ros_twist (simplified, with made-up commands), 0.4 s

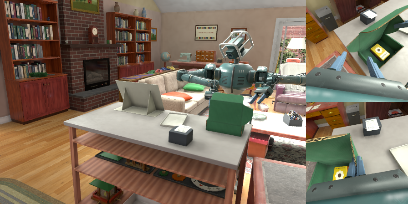R 552 -77 166, 78 7 -62, 9 -100 0, 2. L 525 207 229, 62 -42 -66, -71 -66 -25, 62. Base. Camera 2139 258 608, -86 -43 -26, -45 89 2

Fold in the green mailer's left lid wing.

right_twist: {linear: {x: 0.000, y: 0.000, z: 0.000}, angular: {x: 0.00, y: 0.00, z: 0.00}}
right_gripper: {position: 0.000}
left_twist: {linear: {x: 0.063, y: 0.013, z: -0.049}, angular: {x: -0.52, y: 0.31, z: 0.08}}
left_gripper: {position: 0.062}
cmd_vel: {linear: {x: 0.000, y: 0.000}, angular: {z: 0.000}}
